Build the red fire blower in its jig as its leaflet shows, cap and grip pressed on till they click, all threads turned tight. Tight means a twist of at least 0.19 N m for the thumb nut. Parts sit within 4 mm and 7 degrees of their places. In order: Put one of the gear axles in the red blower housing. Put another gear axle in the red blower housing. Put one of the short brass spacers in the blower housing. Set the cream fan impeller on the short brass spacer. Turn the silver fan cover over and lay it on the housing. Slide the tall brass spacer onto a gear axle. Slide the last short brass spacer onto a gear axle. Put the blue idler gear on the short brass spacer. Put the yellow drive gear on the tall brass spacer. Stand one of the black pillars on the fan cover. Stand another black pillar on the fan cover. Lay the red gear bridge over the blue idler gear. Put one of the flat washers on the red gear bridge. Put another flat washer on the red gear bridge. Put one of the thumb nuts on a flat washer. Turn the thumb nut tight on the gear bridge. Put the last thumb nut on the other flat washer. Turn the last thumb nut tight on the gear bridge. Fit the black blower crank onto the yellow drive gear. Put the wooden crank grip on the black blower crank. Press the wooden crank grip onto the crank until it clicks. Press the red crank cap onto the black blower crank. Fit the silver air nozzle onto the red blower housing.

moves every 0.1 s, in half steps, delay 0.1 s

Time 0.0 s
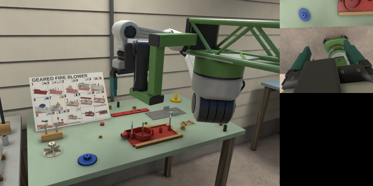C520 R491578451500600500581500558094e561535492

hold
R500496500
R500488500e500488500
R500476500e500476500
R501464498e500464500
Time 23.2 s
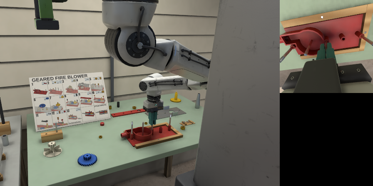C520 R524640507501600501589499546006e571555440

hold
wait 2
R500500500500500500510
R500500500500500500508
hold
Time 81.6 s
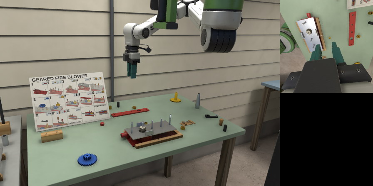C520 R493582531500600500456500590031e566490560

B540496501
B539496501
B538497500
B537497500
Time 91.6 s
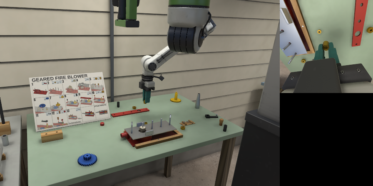C520 R514625543500600500454500589016e581514530

B459536502
B462534502
B465531501
B467528501
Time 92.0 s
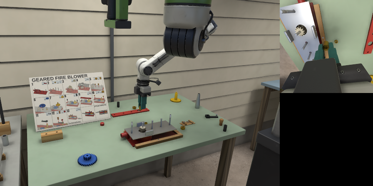C520 R508625520500600500453500588016e575514508

B471525501
B475522501
B479518501
B484514501
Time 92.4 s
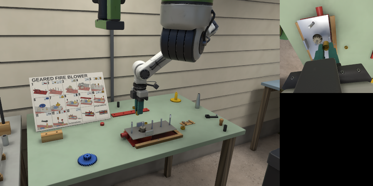C520 R504625505500600500453500588016e572514493

B489510501
B493506500
hold
hold
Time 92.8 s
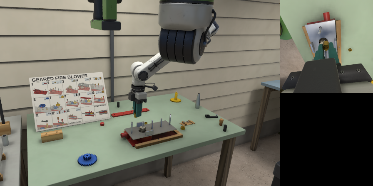C520 R503625501500600500453500588016e571514489

hold
hold
R518498506
R539496515
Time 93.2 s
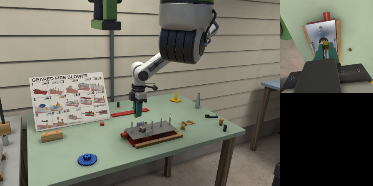C520 R504625502500600500453500588016e571514489

R563494523500502500500e555506471
R575494527e565508464
R583494530
R584492531500502500500
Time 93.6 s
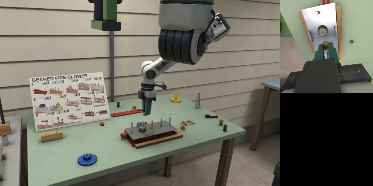C520 R521624508500600500454500589016e583514482

R584494531
R579498528500502500500e543496467
R561508522e540518470
R539516515e529528479
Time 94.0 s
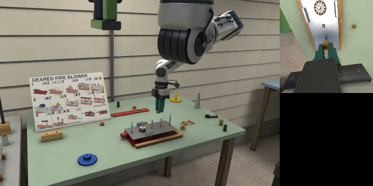C520 R535624513500600499455500589016e592513475

R518512506
hold
R500498500
hold
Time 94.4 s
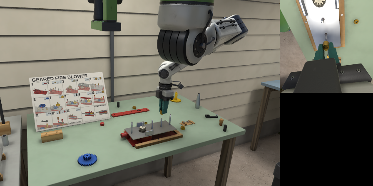C520 R537626514500600500455500589016e594515474

hold
R500514500
R500526500
R500528500
R500520500
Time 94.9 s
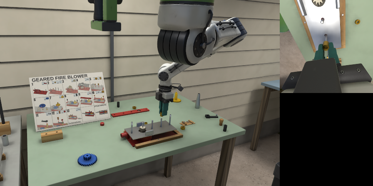C520 R537630514500600499455500589016e593519475

R500514500
R498510499e505522496
R500508500e509530492
R500510500e510530490
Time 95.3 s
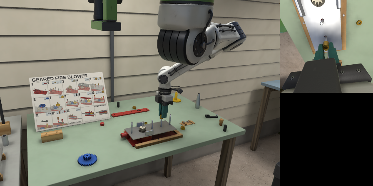C520 R537633514500600499455500589016e594523474

R500528500e504530495
R501546498
R500548500
R498546499e495552496
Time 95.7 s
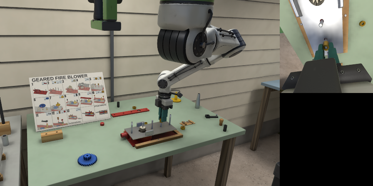C520 R537641514500600499455500589016e594531474

R500532500e504546488
R500516500e507530488
Re503518492
hold
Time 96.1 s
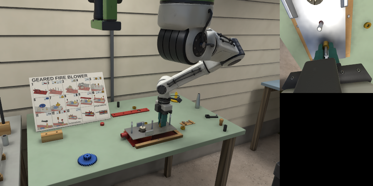C520 R537645514500600500455500589016e595538472

hold
hold
R500500500500500500510
R500500500500500500509
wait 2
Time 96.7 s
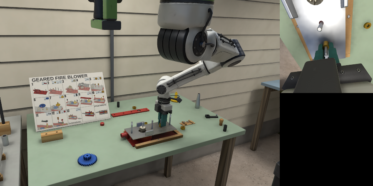C520 R537645514500600499455500589024e595538472

hold
hold
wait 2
R500486500
R500470500
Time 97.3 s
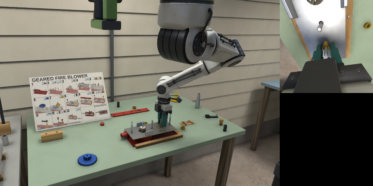C520 R537643514500600500455500589025e595538472

R501454498
R499446502500500500511
R485446519
R473454539
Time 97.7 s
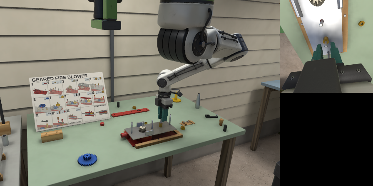C520 R536634515500600500455500589025e596531472

R456482557e453492542
R448510568e438514548
R445530572e427534550
R449540570e429538541
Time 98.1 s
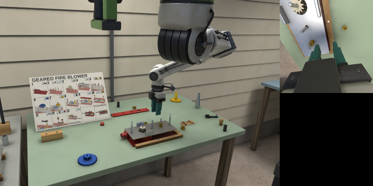C520 R526634529500600499455501589036e584533481

R454552563e424548537
R460562553e429552527
R475560533
R489548514
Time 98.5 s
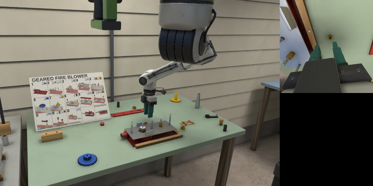C520 R518646540500600499455501589036e569543487

R499528504
hold
hold
hold
R496510502
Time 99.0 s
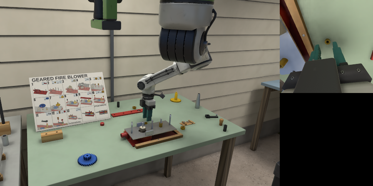C520 R518650540500600499455500589036e568546487

R492522504
R493530502
R497528500
R500520500
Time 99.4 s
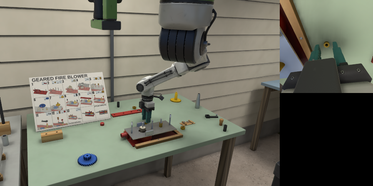C520 R517655541500600499455500589036e565550487

R500514500
hold
hold
hold
